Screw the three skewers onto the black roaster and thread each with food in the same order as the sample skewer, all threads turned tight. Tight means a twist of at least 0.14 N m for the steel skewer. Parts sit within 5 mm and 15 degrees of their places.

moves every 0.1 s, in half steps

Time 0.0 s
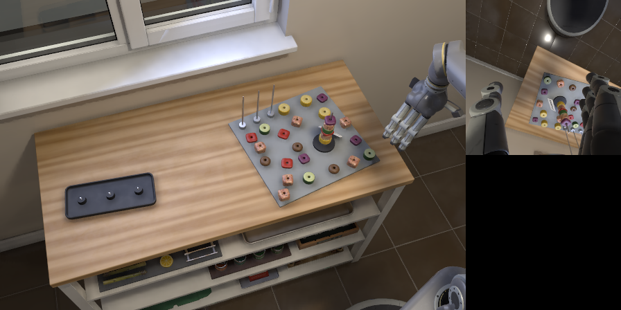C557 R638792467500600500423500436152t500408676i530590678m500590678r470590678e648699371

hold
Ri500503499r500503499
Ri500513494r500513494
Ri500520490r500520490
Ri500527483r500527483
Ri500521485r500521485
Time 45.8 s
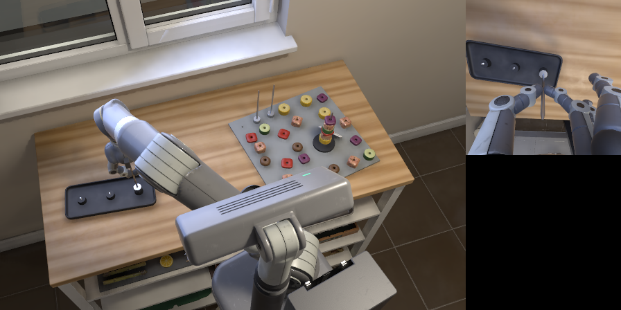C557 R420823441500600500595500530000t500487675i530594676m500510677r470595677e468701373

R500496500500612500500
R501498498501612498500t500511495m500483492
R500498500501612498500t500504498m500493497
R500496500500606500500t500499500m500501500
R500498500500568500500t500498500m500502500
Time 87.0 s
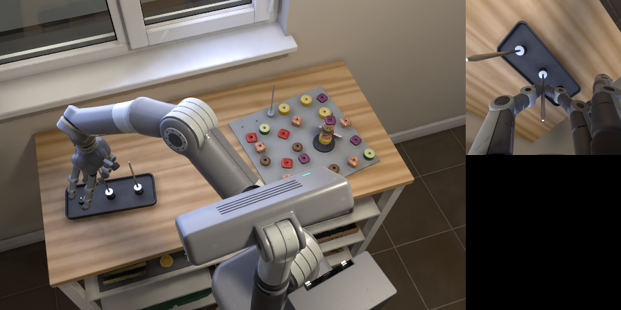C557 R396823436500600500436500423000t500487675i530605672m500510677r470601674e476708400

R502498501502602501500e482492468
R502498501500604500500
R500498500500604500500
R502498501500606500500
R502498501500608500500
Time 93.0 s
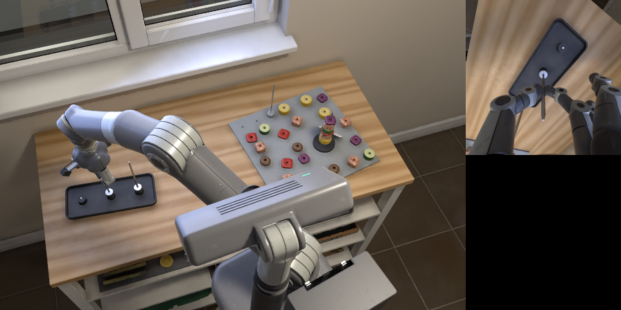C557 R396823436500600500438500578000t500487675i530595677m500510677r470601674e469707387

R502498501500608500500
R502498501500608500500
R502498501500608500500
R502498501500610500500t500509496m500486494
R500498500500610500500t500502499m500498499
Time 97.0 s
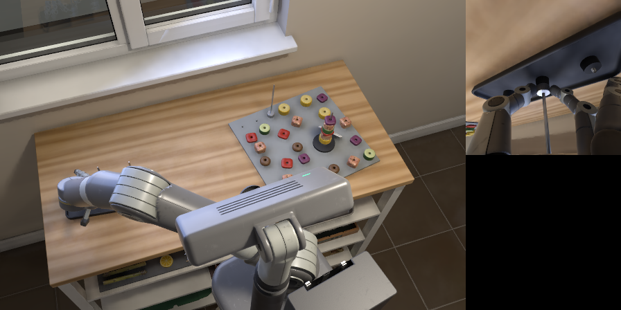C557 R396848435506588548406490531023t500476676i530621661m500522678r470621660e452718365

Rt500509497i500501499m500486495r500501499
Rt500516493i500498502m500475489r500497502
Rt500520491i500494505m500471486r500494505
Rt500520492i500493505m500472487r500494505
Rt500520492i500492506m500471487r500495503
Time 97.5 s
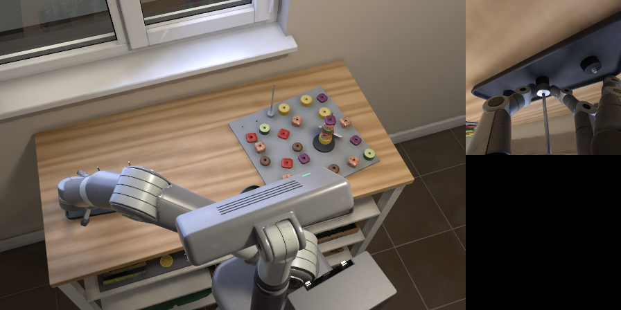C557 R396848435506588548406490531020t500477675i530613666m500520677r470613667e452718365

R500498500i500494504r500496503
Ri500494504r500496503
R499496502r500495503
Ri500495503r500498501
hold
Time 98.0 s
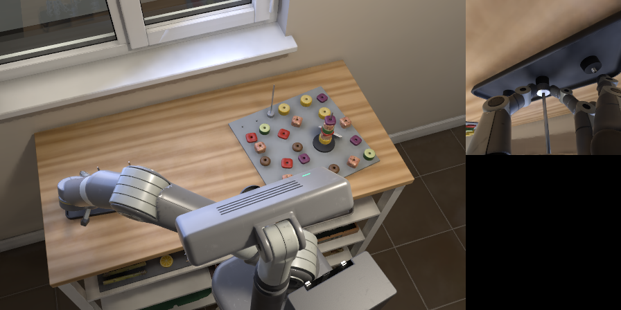C557 R396848435506588548406490531020t500477675i530606671m500520677r470606671e452718365

Ri500497502r500497502
Ri500497502
R498496501500508500500
R498496501500528500500i500500499r500499500
R496498501499542502500
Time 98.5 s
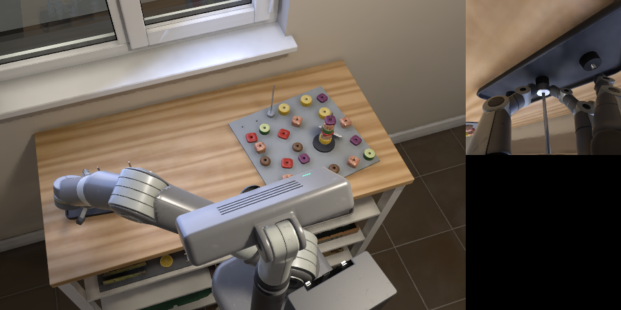C557 R396848435513588546411490544020t500477675i530602673m500520677r470603673e451720365

R496498501500546500500i500499500
R495496503500548500500i500495502r500497502
R497498503502548501500i500494503r500495502
R497498503502548501500
R497498503500548500500i500496502
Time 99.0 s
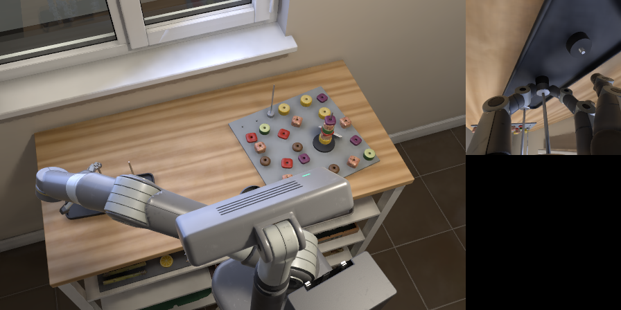C557 R396848435532587537438489578020t500476676i530597675m500520677r470598675e446732368

R497498503500548500500r500496502
R499498504500550500500
R503498505500542500500
R503498503500522500500
hold
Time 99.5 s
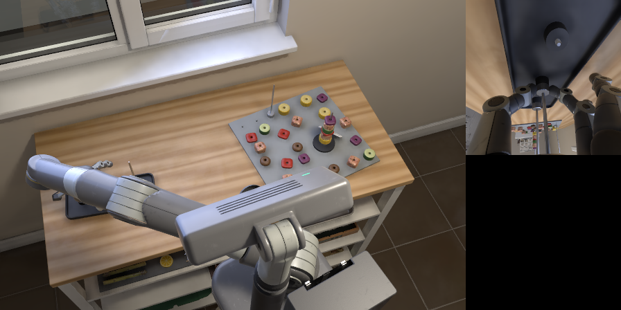C557 R395848435541588525466490594020t500477676i530595676m500520677r470595677e443743374

hold
R502498501500498500500t500518494m500476490
R502498501500496500500t500507498m500490497
R502498501502494501500t500499500m500501500
R504496501502494501500t500498500m500502500
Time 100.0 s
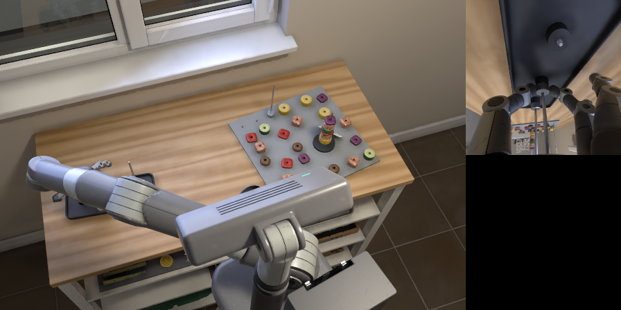C557 R395848435540587527462489592023t500474676i530595676m500521678r470595677e443742373

R504482501500496500500t500498500m500503500
R502464501t500497500m500503500
R500440500t500493499i500512494m500508500r500512493
R501424498i500519490r500517491
R500414500t500496500i500519489r500520488
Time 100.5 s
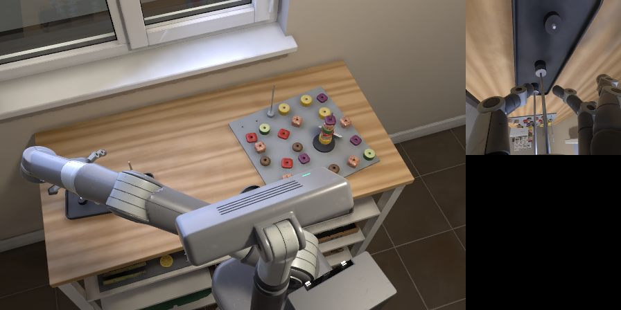C557 R395833436540588527461489592037t500468676i530610669m500529678r470608670e446734371

R502412501i500512491r500516489
R506406500i500506495r500512491
R515402500i500505496r500508493
R538398506m500501500r500505496
R562402515i500506495
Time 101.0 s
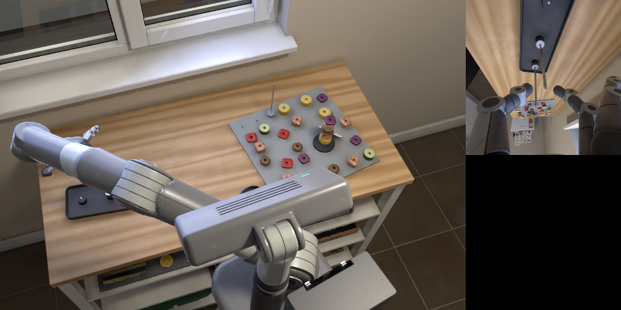C557 R399809436539588527461489591040t500467676i530618663m500530678r470623658e453718369

R587418524500498500500i500505496
R602440528498494501500i500505496
R607460532494480507500i500505496e579412478
R606474536490468512500i500503497e582418465
R606484536487456515500e589424473
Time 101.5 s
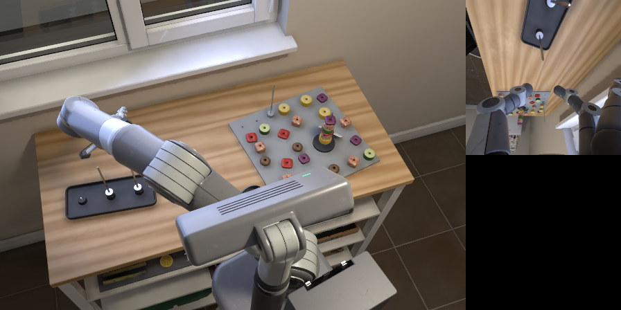C557 R426794444529591529448490585040t500467676i530623658m500531678r470624657e474693363

R609492543483444518500e604428498
R604498545480442519500e608440524
R588502541481450516500
R573504535480456511500
R569506536481458509500
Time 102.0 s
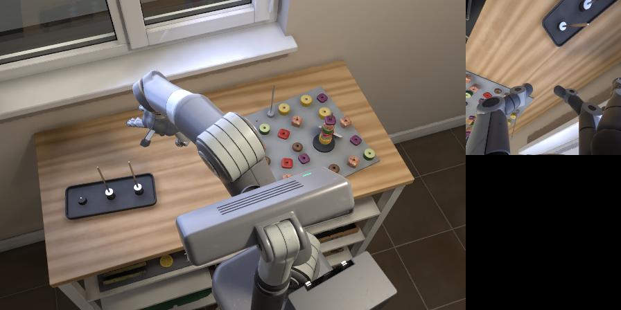C557 R454794455500598518412491548040t500467676i530625657m500531678r470624657e499679368

R577510542481458507500
R582512548482460505500
R587516553482464503500t500505500m500496500
R595520560487474503500
R604524566491484502500t500505500m500496500
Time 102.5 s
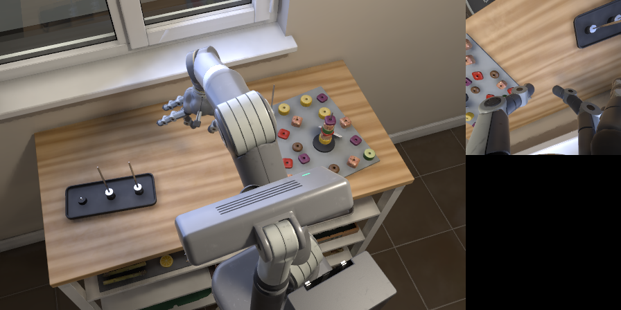C557 R479798469492600502402492518033t500471676i530625657m500528678r470624657e506680383

R605528569t500505500m500496500
R600530572t500505500m500496500e505526557
R598532573m500496500e504530559
R596534574t500502499i500499501
R595534576t500506498i500495504m500492498r500498502
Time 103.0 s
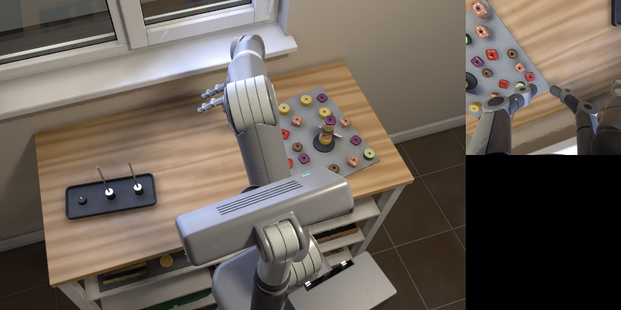C557 R507807489492600500402492517023t500476676i530624657m500522678r470624657e509689401

R592536580t500501500i500500501m500499500r500500499
R587536582t500504500i500498501m500496499r500499501
R580536578t500498501i500503498m500502501r500502498
R568532569m500502501r500504496
R551526556r500503497
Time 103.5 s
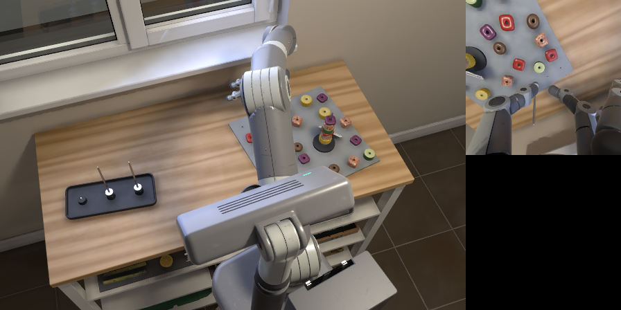C557 R529817510492600500402492517020t500478676i530625657m500521678r470622659e518703421

R534518541r500503497e510534532
R520510524r500504496
R506502510
hold
hold
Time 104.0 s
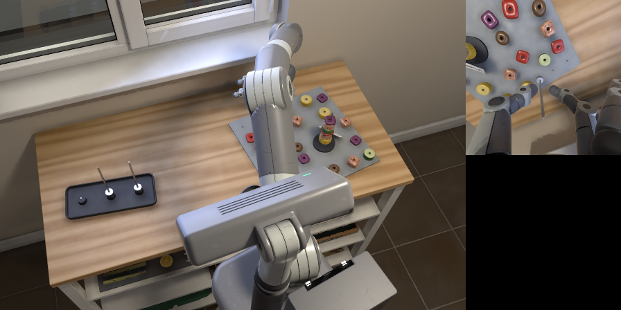C557 R533819514492600501402492517021t500477676i530624658m500521678r470622659e520708426

R500500500
hold
hold
R500502500
hold
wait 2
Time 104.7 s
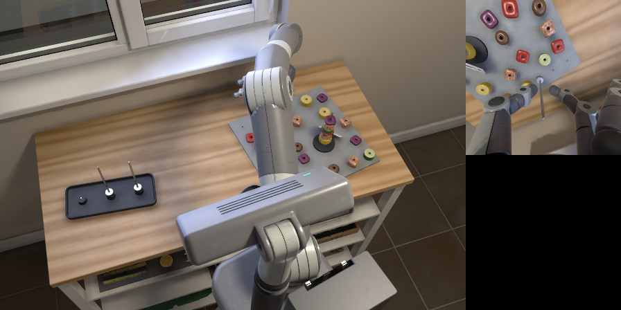C557 R533819515492600501402492517021t500477676i530624658m500521678r470622659e520708426

R502512509
R503526519
R505532528
R506530531t500504500m500496500r500503497
R505524526t500505500
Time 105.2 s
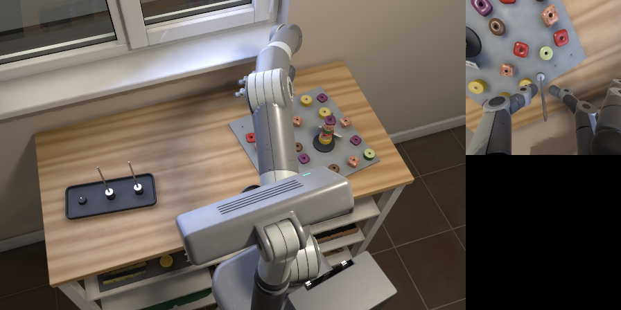C557 R534826521492600501402492517018t500478676i530624658m500519678r470622660e521715431

R504518522m500495500
R503510513t500505500m500495500r500503497
Rt500505500m500495500
Rt500505500m500495500
Rt500505500m500495500
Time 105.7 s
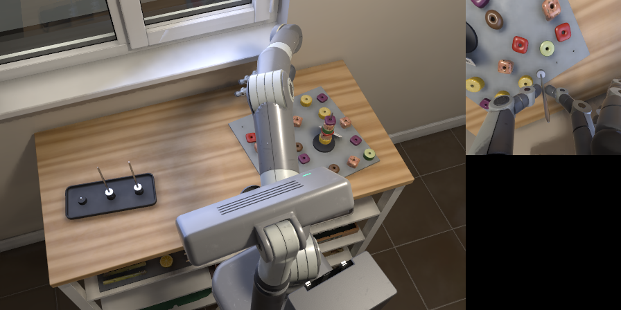C557 R535828523492600501402492517004t500485676i530624658m500513678r470621661e522719434

Rt500505500m500495500
Rt500503499m500495498
R500498500t500508496i500497502m500486493r500500499
R500486500t500513493i500493506m500478488r500496503
R498472499t500514493i500491507m500478489r500494505
R485470496t500515493i500493505m500478489r500495504
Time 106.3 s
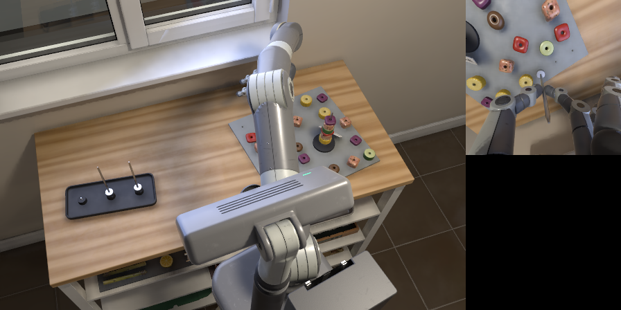C557 R535825523492600501402492517000t500487675i530615665m500510677r470614666e522717433

R467476491t500514494i500495504r500496503
R440480483i500498501
R417478477r500497502
R395478467i500499500
R382478461i500495503e438472460
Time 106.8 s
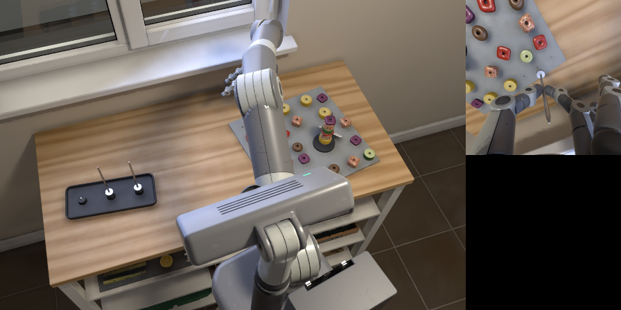C557 R516819518492600501402492517000t500487675i530608670m500510677r470608670e513711426

R377480455i500494504r500499501e435476457
R377480451i500494503
R380482448
R382484446500498500500
R380484446500490500500i500496502r500501499
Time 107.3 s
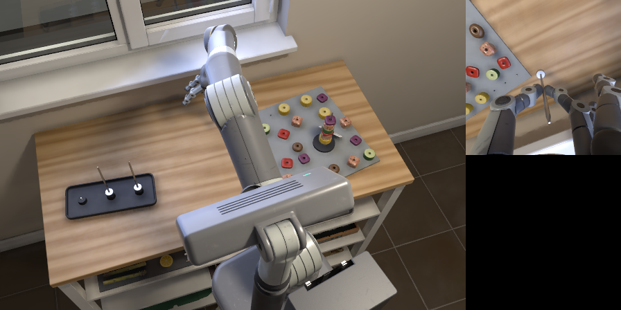C557 R481813505492600502402492517000t500487675i530600674m500510677r470606672e498704414

R381486442498480499500
R384486441498466501500e464492465
R386486439499454502500
R385488435500442500500
R388490433500434500500
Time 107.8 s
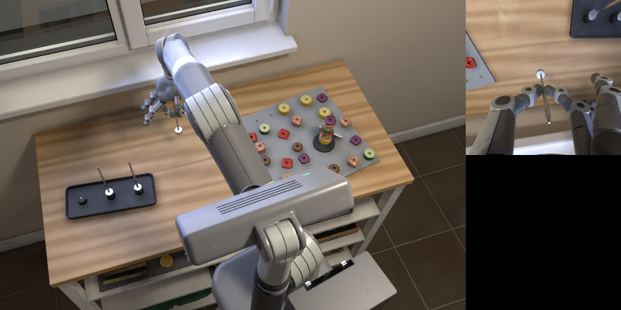C557 R448810488492600499402492480000t500487675i530597676m500510677r470603674e488702405

R388492432498428499500
R389492430498426499500
R389494428499422502500e465516484
R390494424499420502500
R393496422500420500500
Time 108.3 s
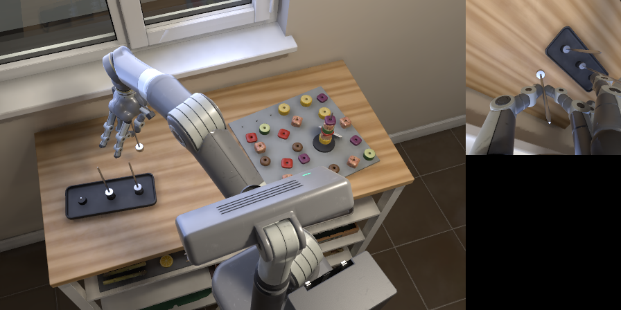C557 R417808468496600493442492419000t500487675i530597676m500510677r470603674e479706401

R395500421500420500500
R398504420499424502500
R399508416499428502500
R401512414499432502500
R408518414499440502500
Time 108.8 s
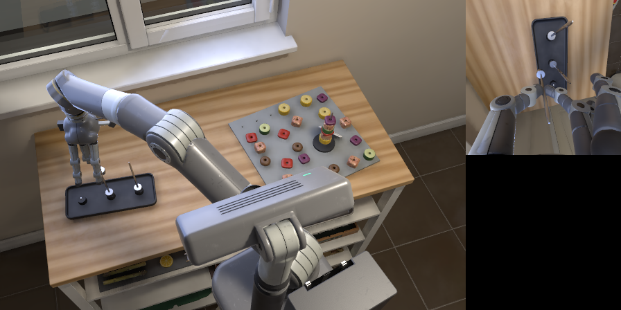C557 R391809448500600492505492400000t500487675i530597676m500510677r470603674e467716397

R423526425500454500500
R442534440500466500500
R463536461499476502500
R481532480499486502500
R492518492499494502500
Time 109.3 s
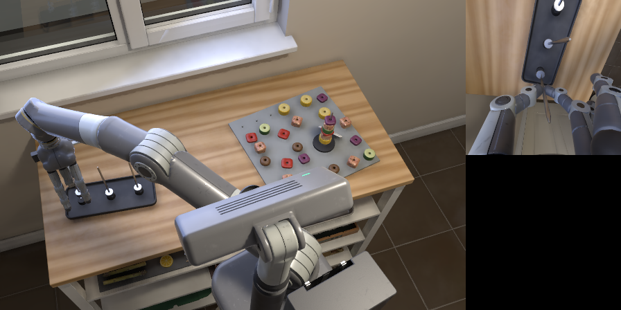C557 R374818432504600492541492409000t500487675i530597676m500510677r470603674e457727394

hold
hold
hold
hold
R500510500
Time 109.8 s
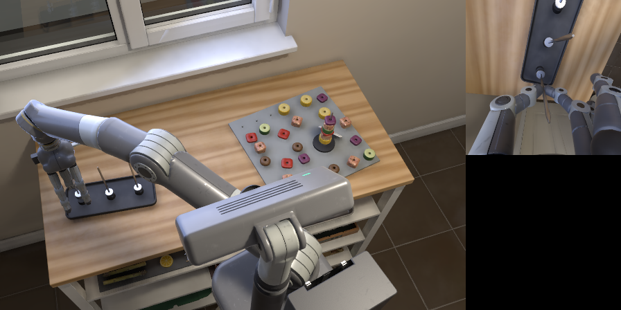C557 R373819431503600492542492409000t500487675i530597676m500510677r470603674e457727394

R502520499e494504492
R502522499e494504492
R501516498e498504499
Re499502502
hold
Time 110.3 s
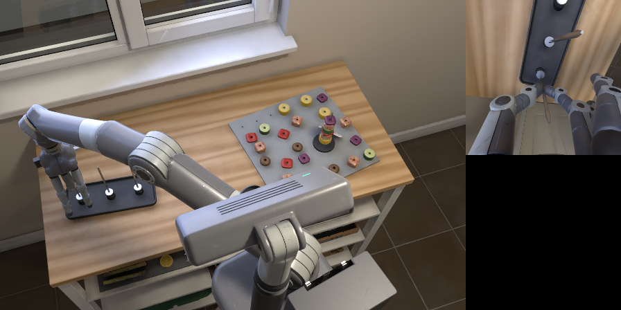C557 R373823431503600492542492409000t500487675i530597676m500510677r470603674e456728393

R502500501
hold
R502500501502504501500
R502498499508532502500
R501498498513564504500
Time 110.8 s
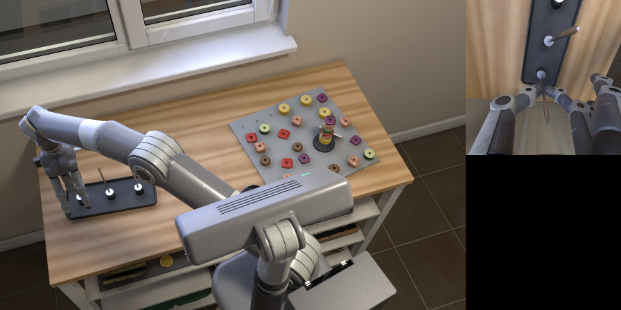C557 R374823431502600494537493407000t500487675i530597676m500510677r470603674e457726392

R501498498512586501500
R500498500506598500500
R500498500502604501500
R500498500500606500500
R500498500500604500500
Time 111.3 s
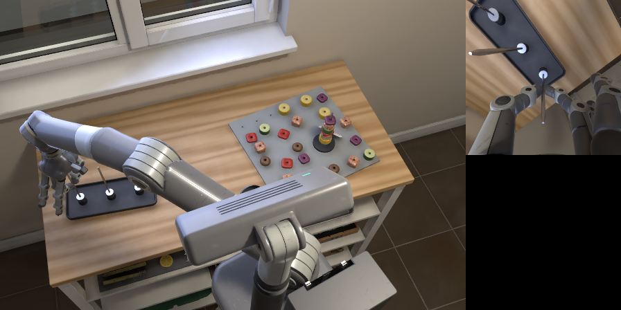C557 R373823431500600500442500418000t500487676i530597676m500510677r470603674e455723385

R500498500500604500500
R500498500500604500500e487506473
R500498500500604500500
R500498500500604500500
R500498500500604500500
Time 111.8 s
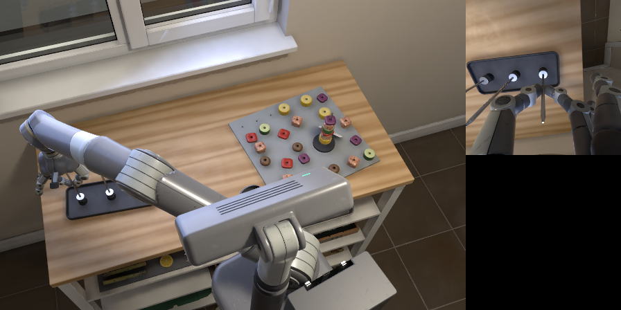C557 R373823431500600500400500496000t500487676i530597676m500510677r470603674e452725379

R500498500500604500500
R500498500500604500500
R500498500500606500500e487514473
R500498500500606500500
R500498500500604500500
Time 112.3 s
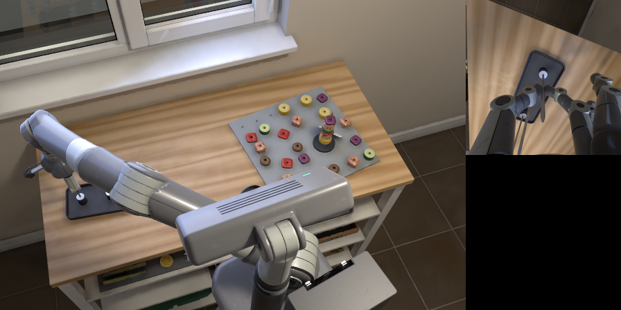C557 R374823431500600500445500583000t500487676i530597676m500510677r470603674e449728372

R500498500500604500500
R500498500500604500500t500512494i500499500m500483492
R500498500500606500500t500505498m500493497r500502499
R500498500500602500500t500499500i500501500m500501500r500501500e486522477
R499498502500570500500t500498500i500501500m500502500
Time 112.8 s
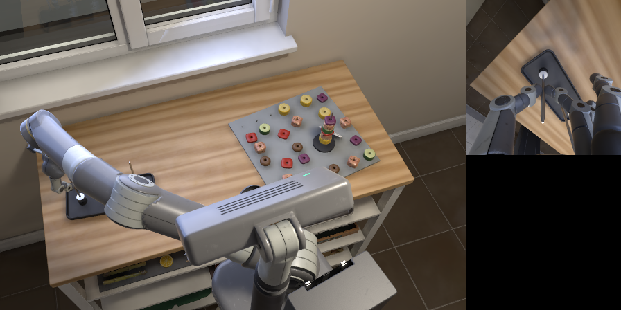C557 R374823431500600500542500591001t500486676i530596676m500511678r470603674e445732366

R499500502500528500500t500497500m500502500
R502500501500472500500t500496500m500503500r500499501
R502500501500422500500i500503498r500501499
R500500500500400500500i500510494r500508495
R500500500500396500500i500516490m500502500r500513491
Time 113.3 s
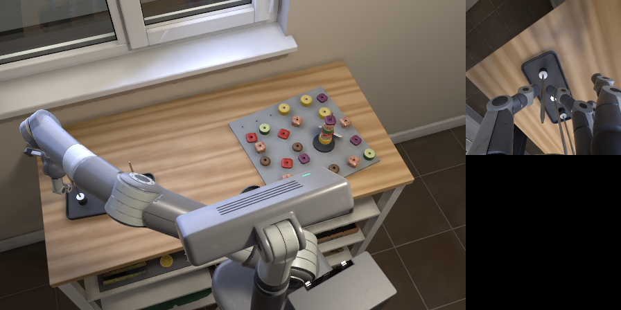C557 R373823431500600500517500599010t500482676i530601674m500515678r470605672e447731369

R500500500500396500500i500516490r500516488
R500498500500396500500i500515490
R502498501500396500500i500512491r500509493e510488517
R500498500500398500500r500509492
R500500500500398500500i500504497r500508493
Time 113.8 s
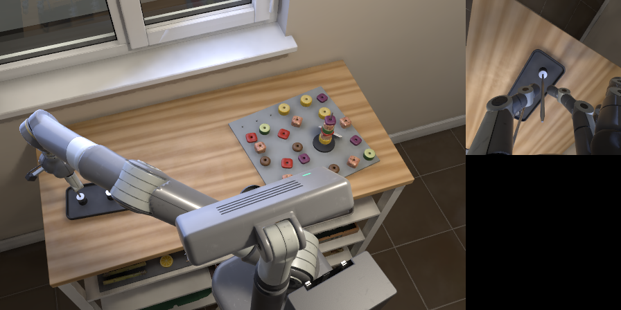C557 R373823431500600500425500566012t500481676i530623659m500517678r470619662e450727374

R500500500500396500500r500505496
R502500501500398500500r500505496
R500500500500398500500
R500500500500396500500i500502498
R500498500500398500500e508496515
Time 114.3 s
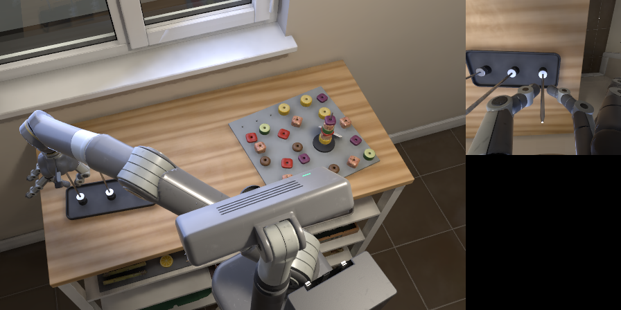C557 R373823431500600500404500471012t500481676i530623658m500517678r470623658e453724381

R502498501500398500500r500502498
R501500498500396500500
R502500501500396500500
R500500500500398500500
R500500500500398500500t500504500i500502498m500497500r500502498
